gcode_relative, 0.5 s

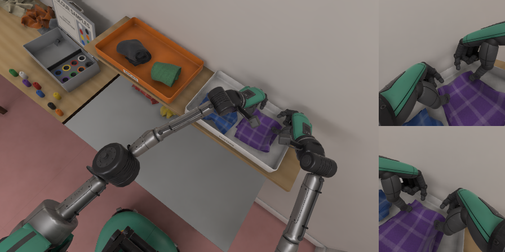R 775 -132 380, 25 39 -89, 93 16 33, 19, tips 15 23 124, 15 71 125, 6 43 74, -10 40 66, -21 39 59. L 771 -54 374, 23 -39 -89, -93 18 -32, 18, tips 15 -23 124, 15 -70 125, 6 -43 74, -10 -40 66, -22 -40 59. Base. Camera 322 3 978, 38 15 -91, 58 -81 11

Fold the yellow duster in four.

T1 G91 G1 X-1.2 Y-0.4 Z8.1 A0.0 B-1.0 C0.3 S19.4
T2 G91 G1 X-0.5 Y0.8 Z8.2 A-0.5 B-0.9 C0.5 S18.2
